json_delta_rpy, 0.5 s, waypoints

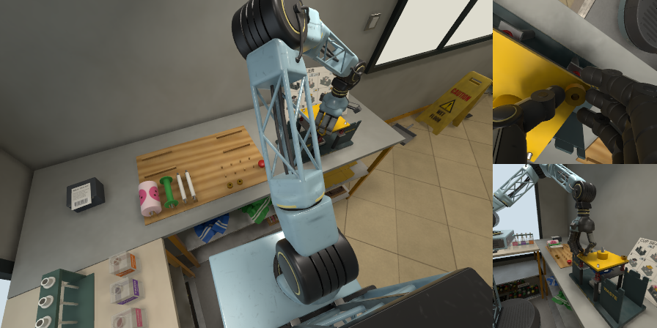R 561 -399 228, -1 0 -100, -56 83 0, 25, tips 0 -25 176, 30 16 176, 0 24 178, -30 14 176. Base. Head -19 53. Camera 10 179 888, 57 -20 -80, -33 -94 0

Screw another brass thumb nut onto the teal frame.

{"arm": {"position": {"x": -0.5, "y": 0.2, "z": -0.8}, "rotation": {"roll": 0.0, "pitch": 0.1, "yaw": -0.8}, "grip": 0.26, "thumb": {"thumb_x": 0.0, "thumb_y": -8.6, "thumb_z": -1.2}, "index": {"index_x": 0.0, "index_y": 10.8, "index_z": 1.0}, "middle": {"middle_x": 0.0, "middle_y": 6.8, "middle_z": -0.5}, "ring": {"ring_x": 0.0, "ring_y": 12.8, "ring_z": 1.0}}}
